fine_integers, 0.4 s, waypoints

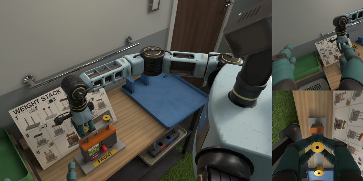R 533 45 218, 0 0 -100, 85 -52 0, 0, tips 19 -8 129, 19 6 130, -19 12 130, -19 -12 130. L 444 323 416, 77 -63 -7, -62 -72 -32, 112, tips 19 66 131, 19 -66 131, -19 -66 131, -19 66 131. Base. Camera 190 451 871, 24 -71 -66, -94 -34 3
53263,4543,21816,27374,15404,-53,0,1877,-840,12925,1857,589,13010,-1857,1158,13036,-1857,-1229,13016,44439,32267,41576,18717,-10300,19537,11170,1855,6612,13103,1857,-6611,13102,-1857,-6611,13102,-1857,6616,13100,0,0,0

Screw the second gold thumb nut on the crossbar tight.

53138,4491,21917,31384,251,-14,0,1851,41,12509,1857,-1046,12040,-1857,-652,12139,-1857,518,12204,44366,32243,41614,18712,-10328,19554,11170,1855,6612,13103,1857,-6616,13100,-1857,-6616,13100,-1857,6616,13100,-4,14,1
